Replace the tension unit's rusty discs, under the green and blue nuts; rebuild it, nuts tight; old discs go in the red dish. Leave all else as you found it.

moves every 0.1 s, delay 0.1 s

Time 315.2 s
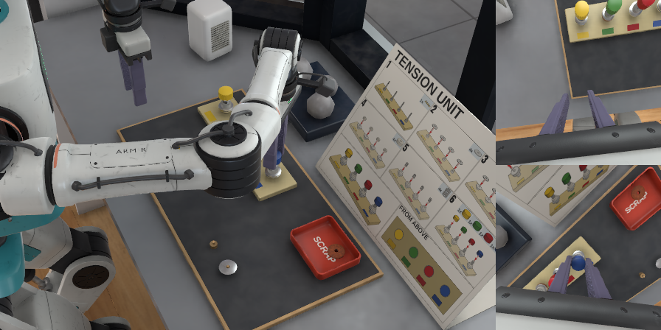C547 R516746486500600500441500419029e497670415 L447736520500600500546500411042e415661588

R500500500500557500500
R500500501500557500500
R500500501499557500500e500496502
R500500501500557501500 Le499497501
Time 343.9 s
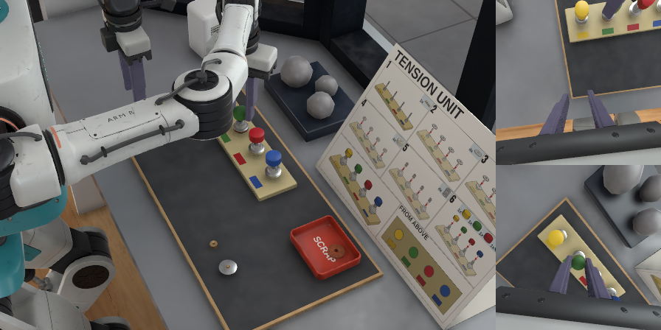C547 R501746517500600500591500458048e487671444 L447736520500600500546500411042e415660588

R499500500500556500500
R499500501500558501500
R500500500500558501500
R500500500499558501500
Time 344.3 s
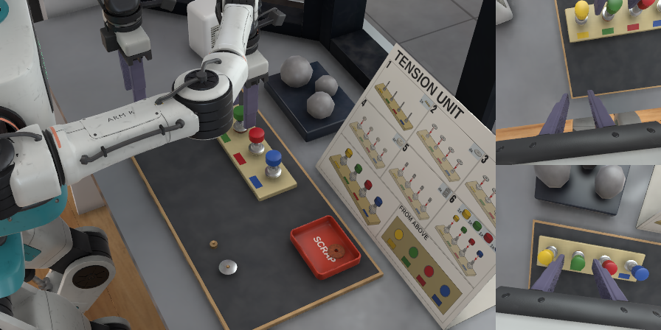C547 R501746517500600500528500404062e487671444 L447736520500600500546500411042e415660588

R500500500499558500500
R499500500500558500500
R500500500500558500500
R501500500500558500500
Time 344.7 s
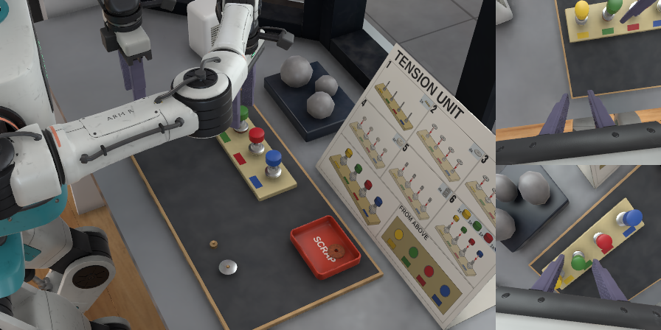C547 R501746517501600500442500418062e487671444 L447736520500600500546500411042e415660588

R500500500500558500500
R500500500500558501500
R500500500500558501500
R499500500500558500500
